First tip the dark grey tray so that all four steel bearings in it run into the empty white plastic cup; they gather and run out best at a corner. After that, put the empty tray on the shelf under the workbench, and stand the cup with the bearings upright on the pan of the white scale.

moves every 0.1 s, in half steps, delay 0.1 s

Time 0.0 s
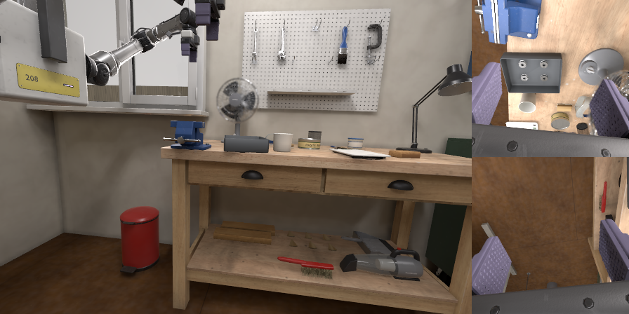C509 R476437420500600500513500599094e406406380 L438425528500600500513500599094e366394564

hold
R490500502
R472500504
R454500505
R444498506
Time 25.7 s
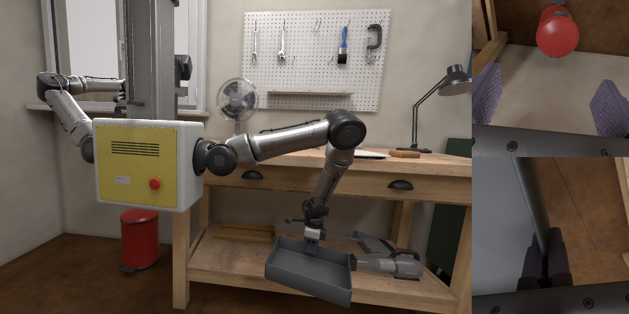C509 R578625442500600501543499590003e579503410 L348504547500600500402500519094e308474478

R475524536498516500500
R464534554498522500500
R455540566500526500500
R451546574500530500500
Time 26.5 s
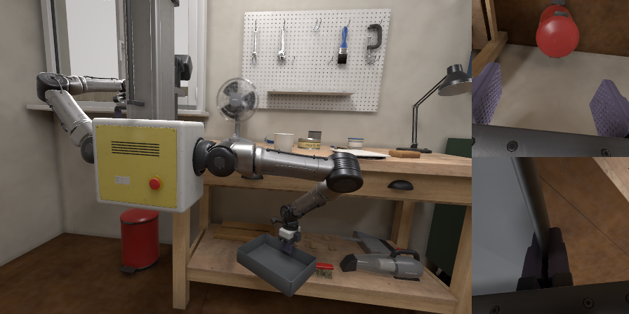C509 R561641468500600500573500568003e583537410 L349504547500600500402500519094e308474478

R445550579500532500500
R446548581500534502500
R446548581500534502500
R448548581500532500500
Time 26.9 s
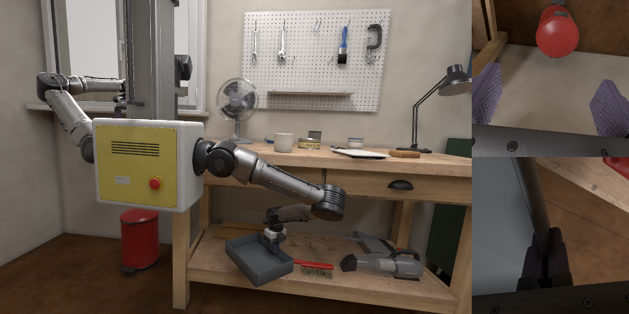C509 R549652485500600500588500547003e578564417 L348504547500600500402500519094e308474478

R447550579498532500500
R448548581498534502500
R448546583500534502500
R452544584500534500500
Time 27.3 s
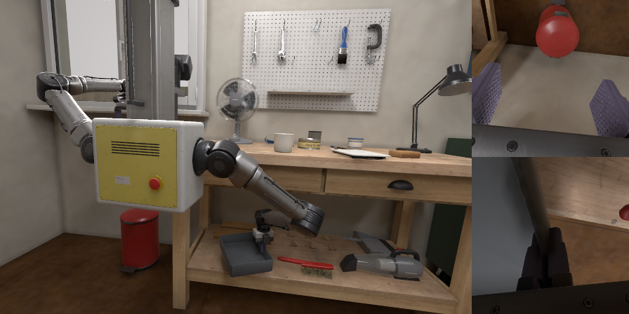C509 R538663503500600499597501523003e567585430 L348504547500600500402500519094e308474478

R456544586500534500500
R460544585502532502500
R466544580502528502500
R476544566500522500500
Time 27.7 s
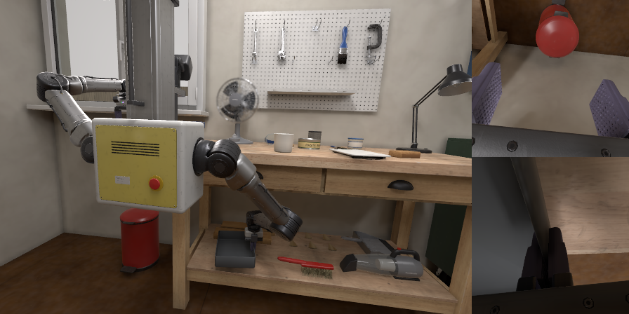C509 R528673521499600499600501498003e552598446 L348504547500600500402500519094e308474478

R486544553500516500500
R495542535502510502500
R501538518
R503528506
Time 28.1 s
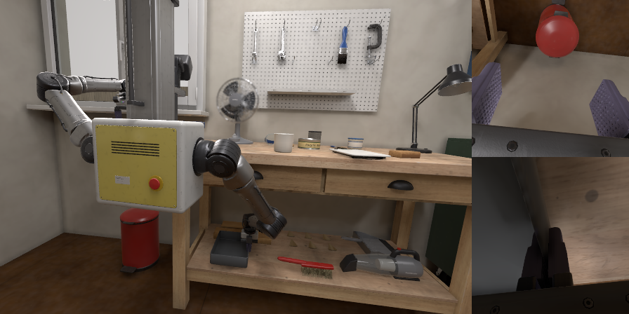C509 R525683531499600499599501487003e540603457 L348504547500600500402500519094e308474478

R502518502
R502508502500500500500
hold
hold
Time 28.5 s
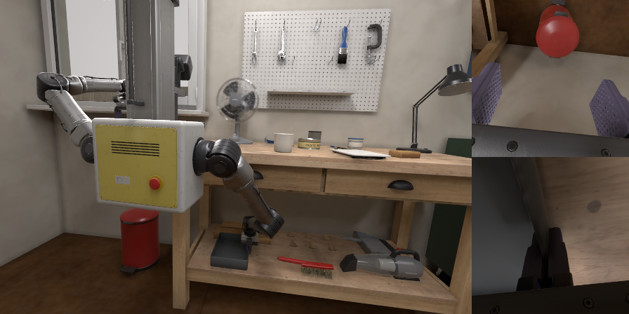C509 R525685532500600500599500487003e538604459 L349504547500600500402500519094e308474478

hold
R499506496500500500529
hold
hold
hold
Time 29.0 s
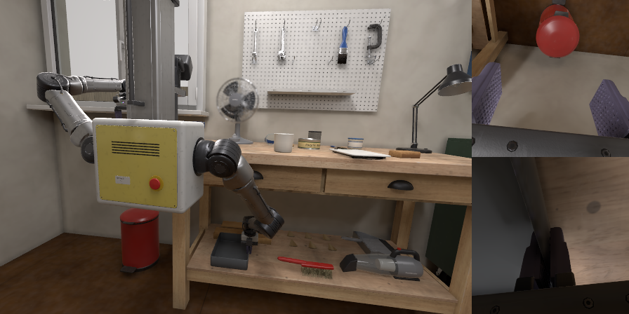C509 R526686532500600500599500487010e538604459 L349504547500600500402500519094e308474478

hold
hold
hold
hold
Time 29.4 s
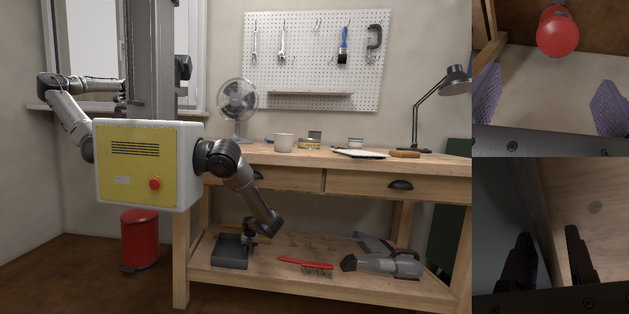C509 R525686532500600500599500487032e538604459 L348504547500600500402500519094e308474478

hold
R500484500
R500466500
R505454493500498500500
R511450482500496500500
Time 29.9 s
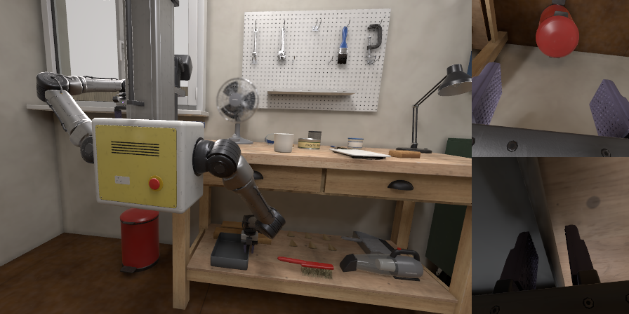C509 R525683532500600500599500487032e540603458 L348504547500600500402500519094e308474478

R521454464500492500500
R530464447500488500500
R539476425498484502500
R545484412498480502500
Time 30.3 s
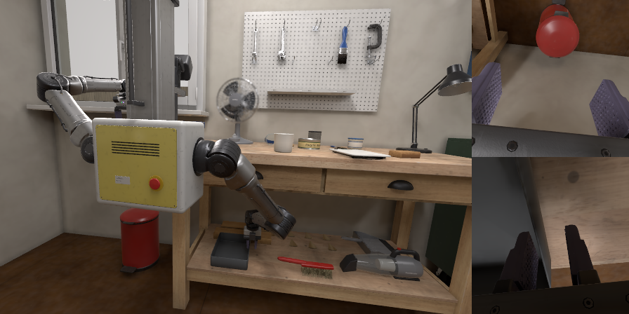C509 R529673525500600500600500493032e549599450 L348504547500600500402500519094e308474478

R553488407500480500500
R552486405500480500500
R553480409500480500500
R554472415500480500500
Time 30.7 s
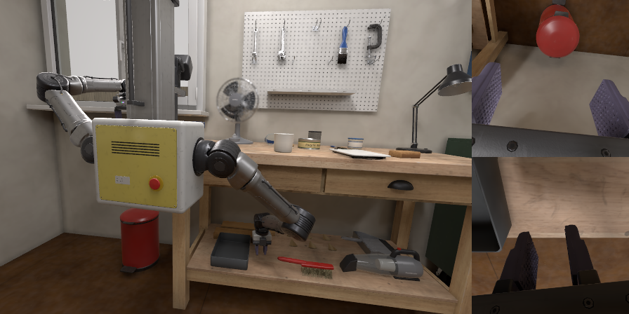C509 R540669505500600500600500508032e562591433 L348504547500600500402500519094e308474478

R557460422498480500500
R558452426498480500500
R560444430500482500500
R560440430500482500500
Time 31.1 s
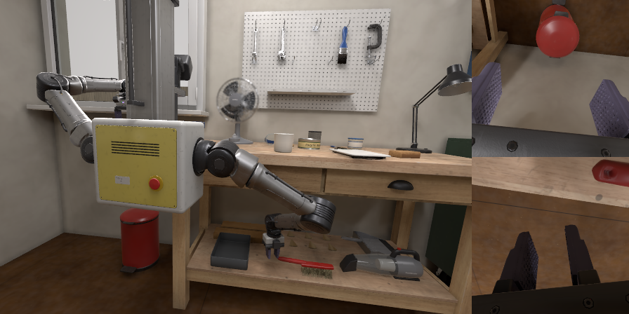C509 R552661488500600500597500523032e574575420 L348504547500600500402500519094e308474477

R558438430500482502500
R558440432498482502500
R558438432498482500500
R558438432500482500500
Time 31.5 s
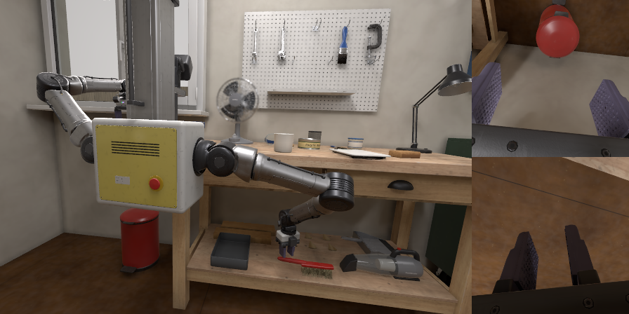C509 R565648473499600500593501536032e582550412 L348504547500600500402500519094e308474478

R558438432500482500500
R558440432500482500500
R560440432500484500500
R558438432498484500500
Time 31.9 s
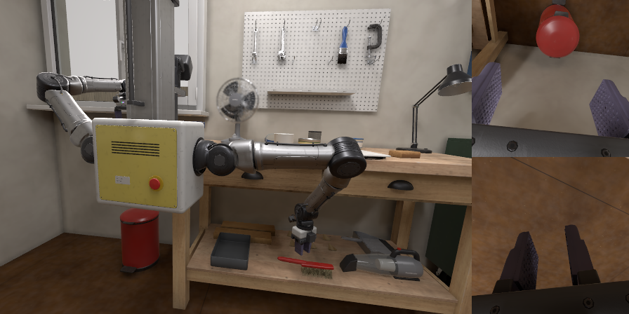C509 R578635458500600500587500549032e583522411 L349504547500600500402500519094e308474478

R557434435498480500500
R554432441500478500500
R549424452500476500500
R543416463500472500500
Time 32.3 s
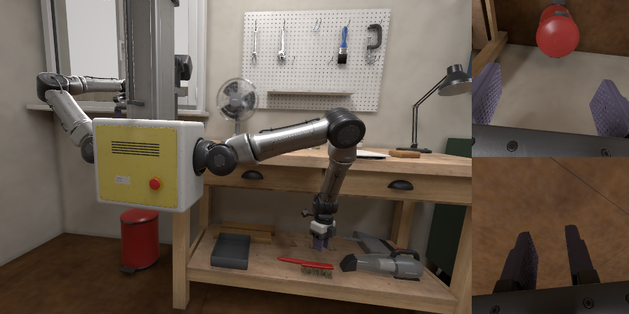C509 R590620444500600500580500560032e578500411 L348504547500600500402500519094e308474478

R535408476498468500500
R530402487498466500500
R527398494500464502500
R525396494500464502500
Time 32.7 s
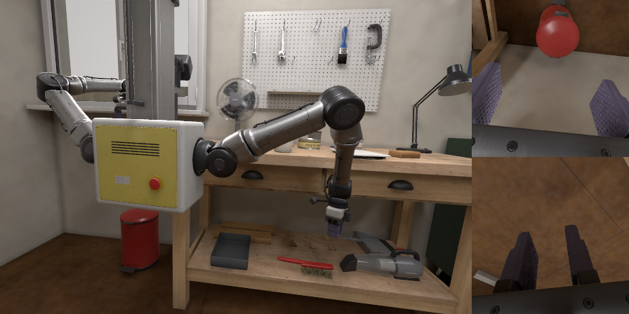C509 R598600438500600499564500577032e570487401 L348504547500600500402500519094e308474477

R525394494500464500500
R528394496500464500500
R528396496498464500500
R528396496498462500500
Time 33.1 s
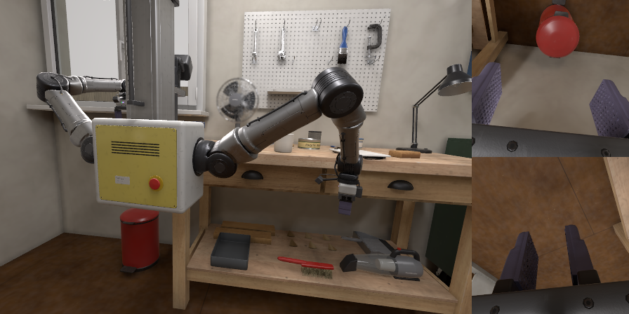C509 R604577437500600500542500591032e561480390 L348504547500600500402500519094e308474478

R528394496500462500500
R527394494500464500500
R527396494500464500500
R526396496500464500500
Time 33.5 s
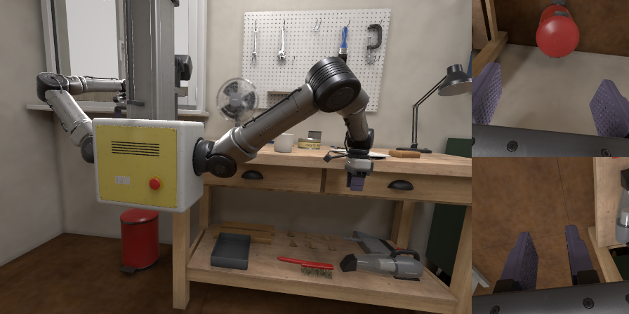C509 R610554436500600500515500599032e556477383 L348504547500600500402500519094e308474478

R519400503500466500500
R508404513500468500500e498498498
R490410526500472500500e504506497
R475418536498474500500e512516496
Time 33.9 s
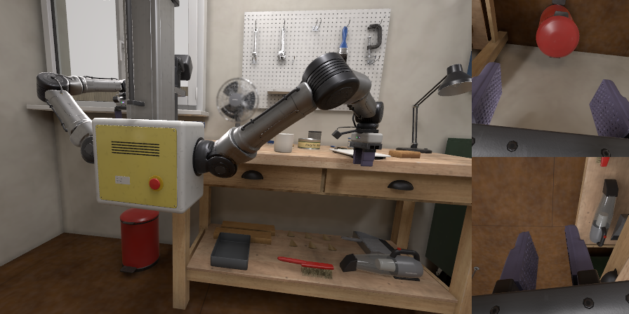C509 R614532436500600500489500599032e554476381 L349504547500600500402500519094e308474478

R461424547498476500500e509506505
R450428556500478500500e498484516
R443436563500480500500e492472526
R439444566500480500500e492472529
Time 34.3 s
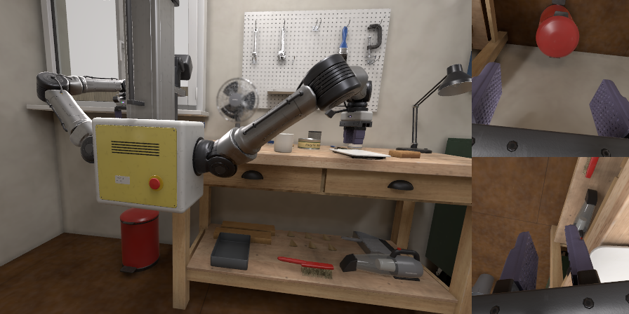C509 R606514446500600499471501596032e555476382 L349504547500600500402500519094e308473478

R435456567502482502500e494476529
R432468571504482501500e495478531
R427484576504484501500e501484532
R425494578503484504500e519502533
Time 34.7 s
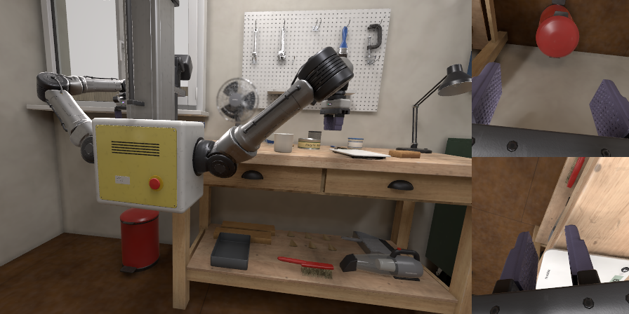C509 R592504460500600500458500591032e553470389 L349504547500600500402500519094e308474478

R425498580505484503500e522502539
R425498580505486503500
R429498576505486503500
R434500571504486501503
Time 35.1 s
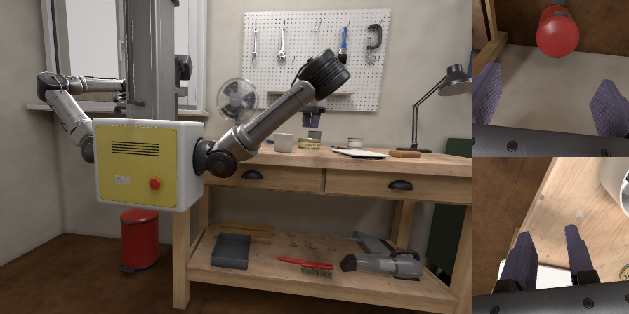C509 R575503477498600503448497585032e555469398 L349504547500600500402500519094e308474478

R444500559504490501500e504492542
R458500545502492502500
R477500524
R493500507
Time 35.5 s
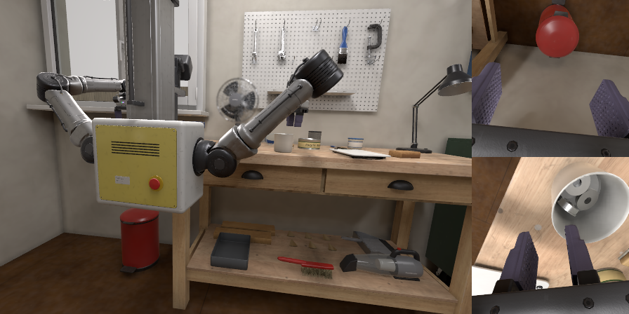C509 R563503490497600504440495580033e556466407 L348504547500600500402500519094e308474478

R500502500
hold
hold
hold
R500520500
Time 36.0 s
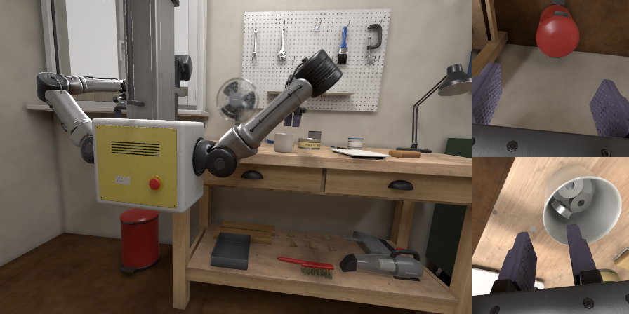C509 R562503491497600504440495580035e556466408 L348504547500600500402500519094e308474478

R500542500500500502500
R500556500
R500558500
R500550500e512512496
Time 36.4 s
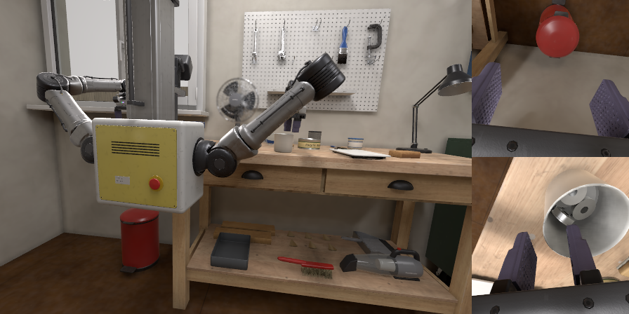C509 R562510491496600505440494580035e558469407 L348504547500600500402500519094e308474478

R500538500e508508497
R500520500e504504497
R500508500
hold
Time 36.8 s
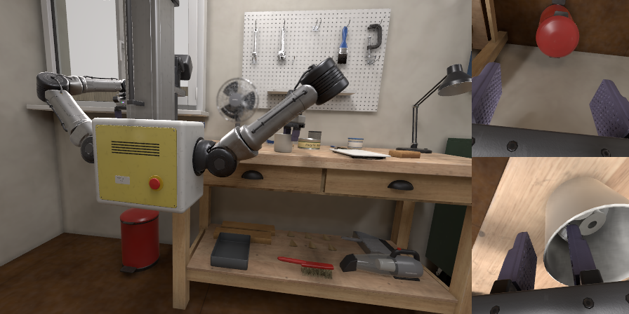C509 R562519491496600505440494580035e560471407 L348504547500600500402500519094e308474478

hold
R500498500500500500473
hold
hold
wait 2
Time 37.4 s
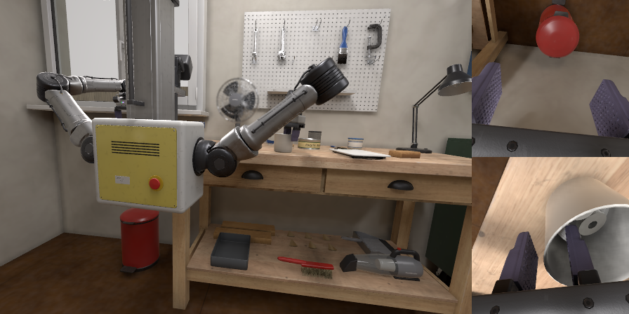C509 R562519491496600505440494580028e560471407 L348504547500600500402500519094e308474478

hold
hold
hold
R502498500
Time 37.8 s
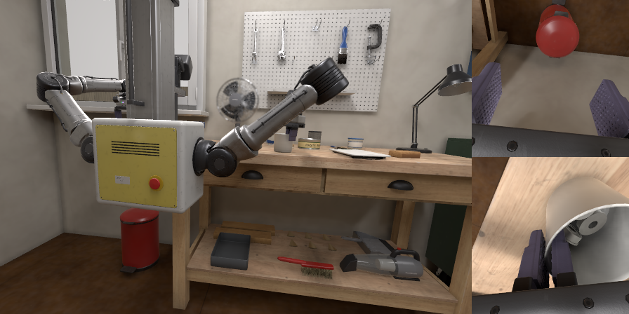C509 R562519491496600505440494580008e560471407 L348504547500600500402500519094e308474478

R502484500500500500497
R506466499
R518452497502504500500
R535450493500506500500
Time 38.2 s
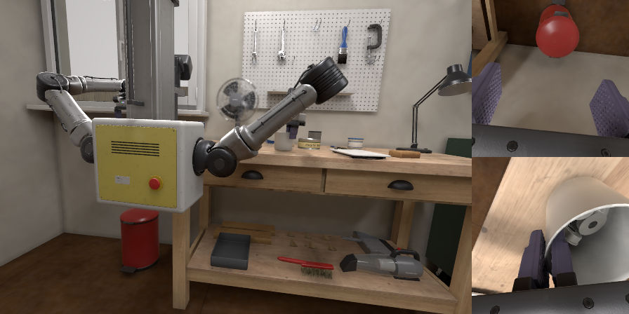C509 R563515491496600505440494580008e560470407 L348504547500600500402500519094e308474478

R559456487500510500500
R578468484500516500500e502504498
R596484481500522500500e506508501
R606494478500526500500e511512504
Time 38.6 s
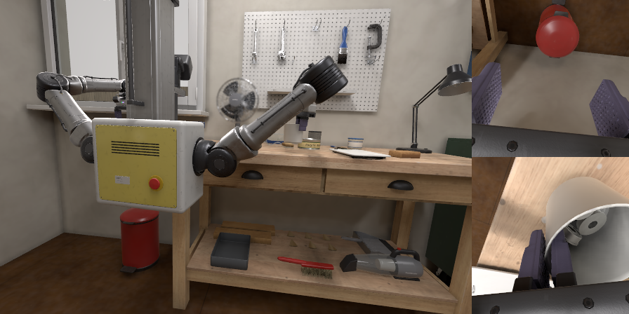C509 R574506488496600505447494584007e559470406 L348504547500600500402500519094e308474478

R610498477500528500500e516514510
R610500477502528500500e517514516
R610502477502528500500
R610500477500528498500
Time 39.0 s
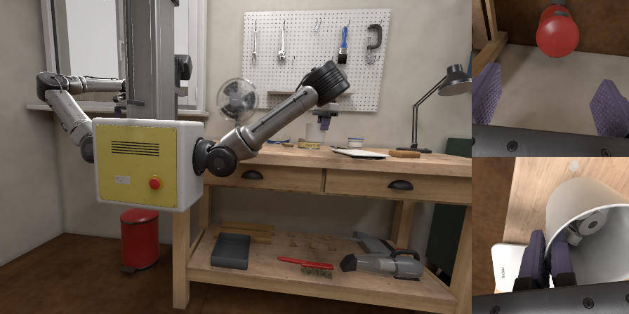C509 R597506483497600506465493593007e562473409 L348504547500600500402500519094e308473477

R612500477500530498500
R610502479500528498500
R604506480500526498500
R594510482500520500500
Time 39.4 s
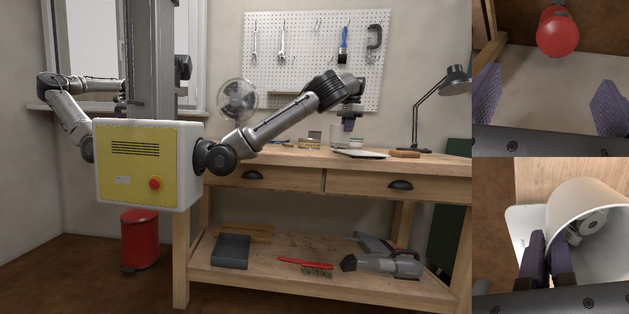C509 R621506478499600506485494599007e567477418 L348504547500600500402500519094e308474478

R578514484500514500500
R559514489500510498500
R532508495
hold
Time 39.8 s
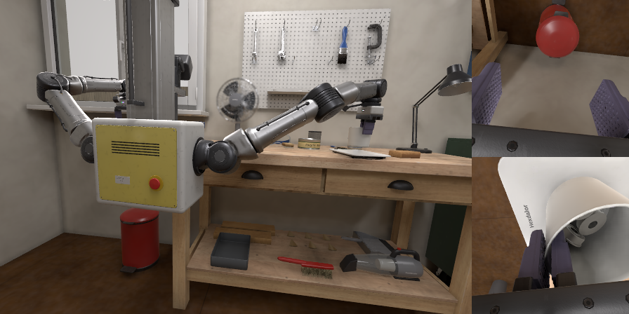C509 R638508475500600506497494600007e571484431 L348504547500600500402500519094e308474478

hold
hold
R502508502502500500500
R502516502
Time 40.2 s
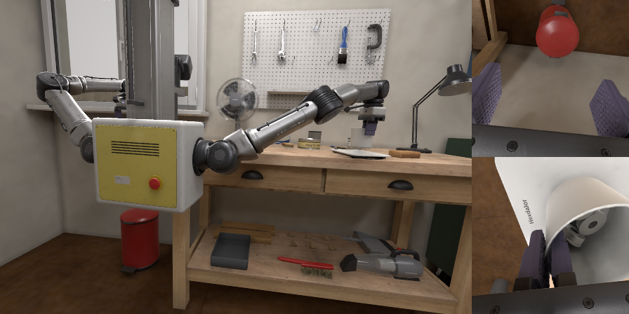C509 R639509474500600506497494600007e571484432 L348504547500600500402500519094e308474478

R500520502
R500518502
R500514500
R502512500
